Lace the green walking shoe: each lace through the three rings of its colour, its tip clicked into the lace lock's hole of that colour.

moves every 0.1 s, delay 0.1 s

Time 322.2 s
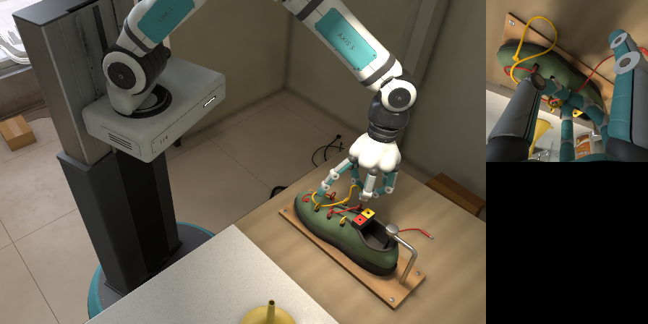C544 R563674409490598484533488407002t500492634i589472645m506505633r494509634l411471645e489557447

R495495494500516493500t500507494m495496495r505493494
R494495495500517493500t500508494m494495495r505492494
R494494494500517493500t500507494m495496495r505493494
R495495494499516493500t500508493m494495494r505492493
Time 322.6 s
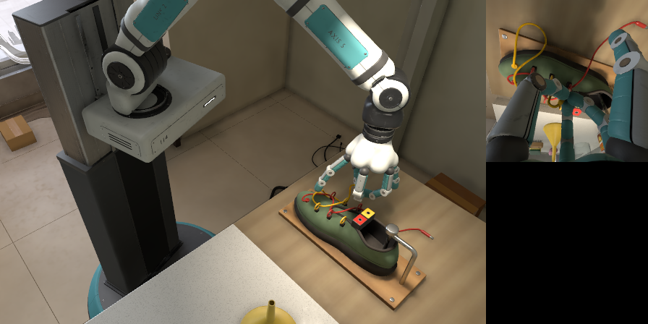C544 R561672407496599485507486401002t500492634i589472645m506505633r494509634l411471645e485554446

R495495494499516493500t500509493r506491493
R495496494500517493500t500509492m493494493r506491492
R495496493500517493500
R496496493499516493500
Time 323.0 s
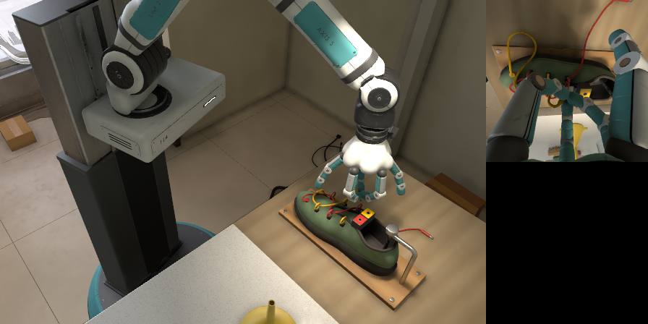C544 R560671404503599485481486403002t500492634i589472645m506505633r494509634l411471645e481551446

R497497493499516493500
R498497493499517493500
R498497493499517493500
R498497493499517493500
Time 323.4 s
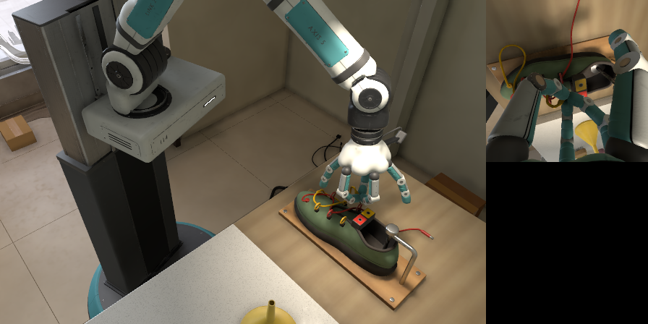C544 R560670401509598482455487411002t500492634i589472645m506505633r494509634l411471645e478549446

R498497493499516493500
R498497493500516493500
R498498493499517493500
R499499493499517493500
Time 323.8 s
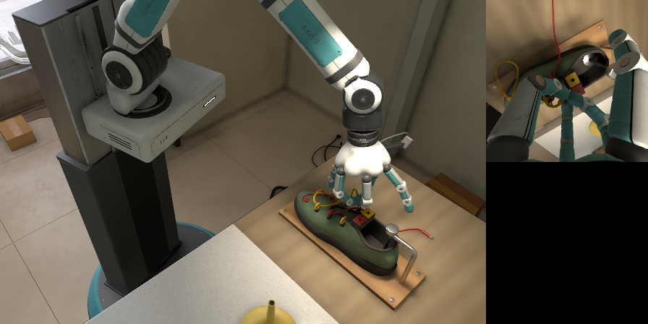C544 R559669398514597478433492426002t500492634i589472645m506505633r494509634l411471645e476548446

R500500494499516494500
R500501494499516494500
R499501495499517493500
R499501495499517493500
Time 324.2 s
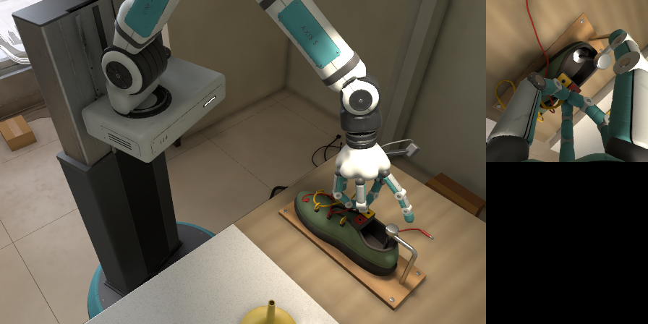C544 R560670395517595472416499445002t500492634i589472645m506505633r494509634l411471645e476548446

R500501494499515494500
R500501495499512495500
R500500497499509496500t500508493m494495494r506492493
Rt500507494m495496495r505493494
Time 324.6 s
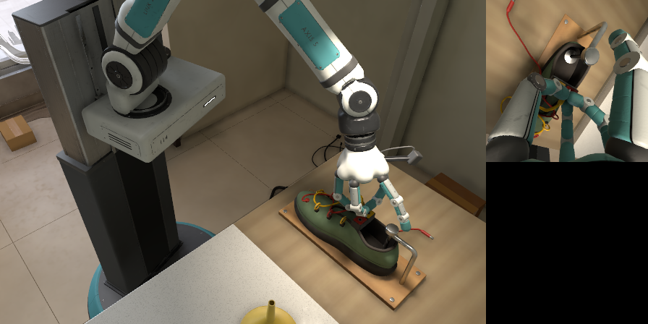C544 R560670393518593467407506464002t500492634i589472645m506505633r494509634l411471645e476548446

hold
R498499499500500500500
hold
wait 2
R499501500t500506495m496497496
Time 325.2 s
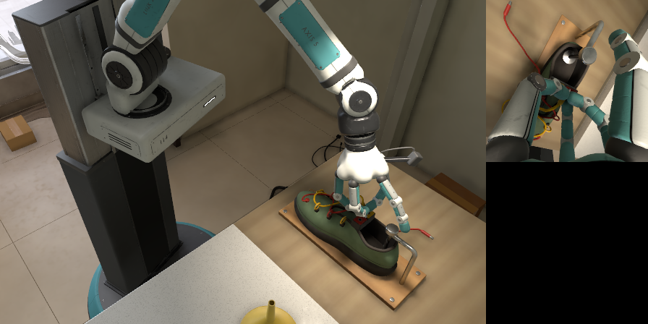C544 R560670393518592466406506466002t500492634i589472645m506505633r494509634l411471645e476548446

R499503500r504494495
R499504499t500505496i501499500m496497497l499500500
R498504499i502499499m496498497l498499499
R498504499i503499499r504495496l496499498
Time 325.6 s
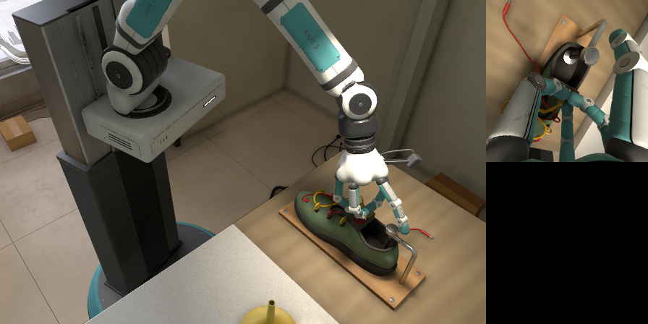C544 R560672393518592466406506466002t500492634i590471645m506505633r494509634l411471645e477549446

R499504500t500504497i504499498l496499498
R499504500i504498498m497498498r503495496l496499498
R499503499t500505496
Rt500505496i503499498m498499500l497499498
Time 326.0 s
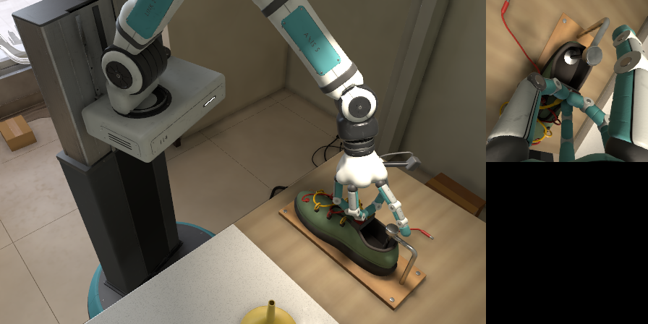C544 R561674393518592466406506466002t500491634i594469643m506504632r494509634l406470643e478549445

hold
Rt500506495
Ri499500501r504495496l501500500
Rl502501501
R498500499i498501501
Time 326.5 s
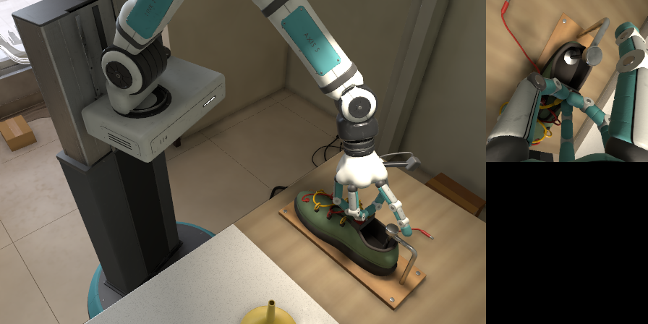C544 R561674393518592466406506466002t500491634i596469641m506504632r494509634l404469642e478550445

R497500498
R497500497
R496500496
hold
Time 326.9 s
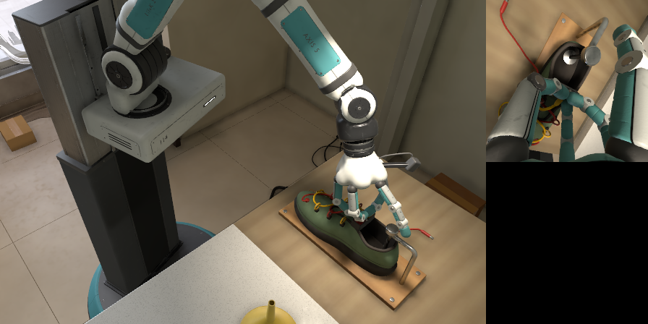C544 R560673392518592466406506466002t500491634i594470643m506504633r494509635l406470642e478549445

R497501498
hold
hold
R499499500
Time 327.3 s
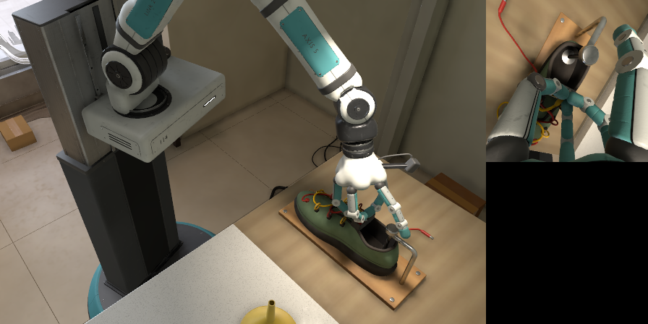C544 R560673392518592466406506466002t500491634i594470643m506504633r494509635l406470642e478549445

hold
hold
hold
Rm498500499r503494495l501500501
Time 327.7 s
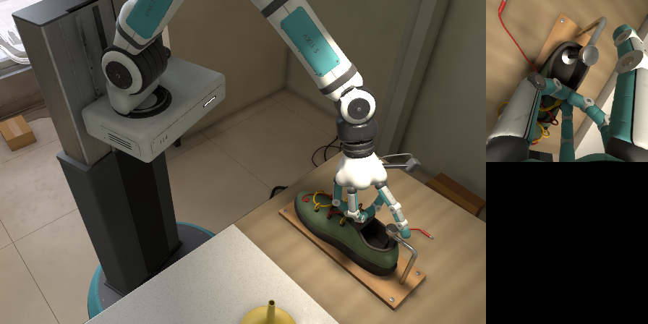C544 R560673392518592466406506466002t500491634i594470643m506504633r494509635l406470642e478549445

Rt500503498m499500500r501497498
Rt500499500m501500500r500501500l500500499
Rl500500499
Rt500499500m501501500r499501500
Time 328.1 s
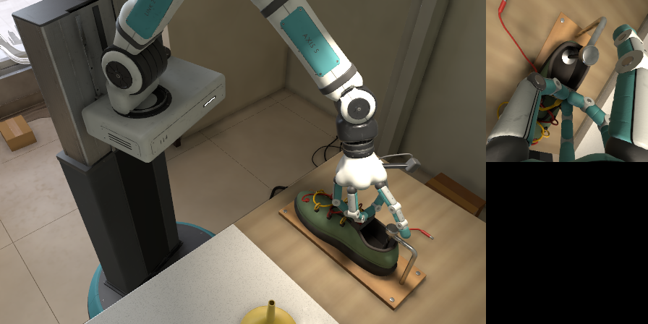C544 R560673392518592466406506466003t500491634i594470643m507504633r493510635l407470643e478549445

Rt500498499i506498496m501504500r499502499l493498497
Rt500496499i507498496m502505500r498503499l492498496
Rt500494499i510497494m503507500r496505499l489496493
Ri509497494r498502499l490497493
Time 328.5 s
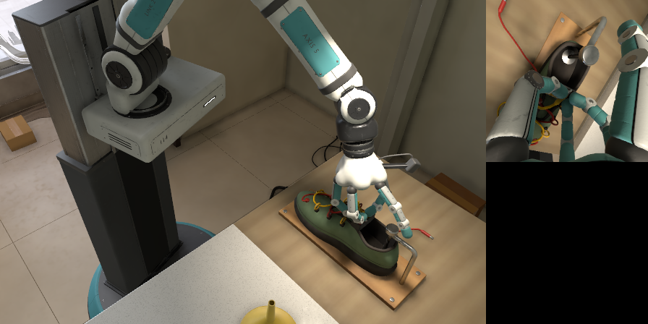C544 R560674392518592466406506466009t500487633i599468639m508508633r492512634l400468639e478549445

Ri509497493m501504500l491497493
Ri508497494l493498494
R498499499i506498495
R497498499
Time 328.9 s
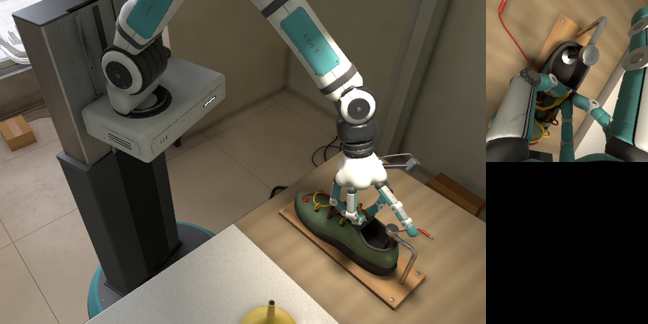C544 R560674392518592466406506466016t500484633i610464631m510513633r490513633l390464631e478549445

R496495501l498499499
R496493503
R496492507501499502500
R497493511502499505500i501500499
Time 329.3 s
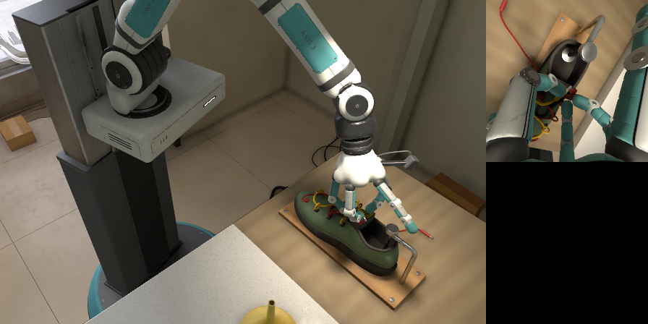C544 R559672393518593467406506466016t500484633i612464630m510513633r490513633l387463629e476549446

R497495515503498507500
R496497518504497508500
R496497516503497507500
R497497512502498506500
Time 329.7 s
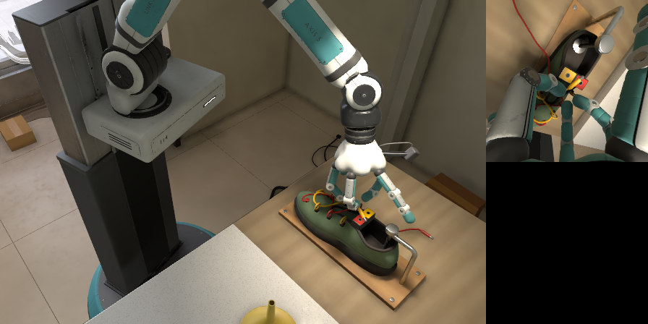C544 R558670400509595471407498463016t500484633i613464629m510513633r490513633l387463629e476548448

R498498506
R499499502501500501500
hold
hold
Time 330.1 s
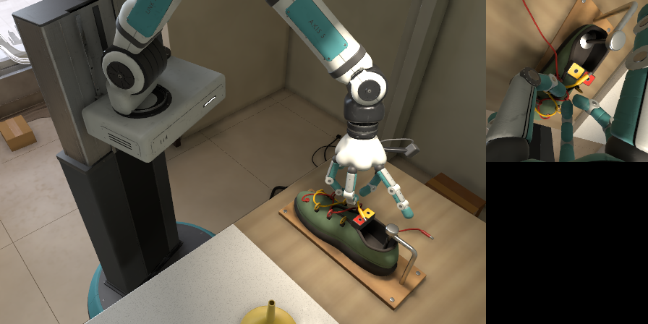C544 R557670402505596473408494462016t500484633i613464629m510513633r490513633l387463629e477548448

R498499498501503500500
R499500498503506500500
R500500497505510499500
R500501496506514499500
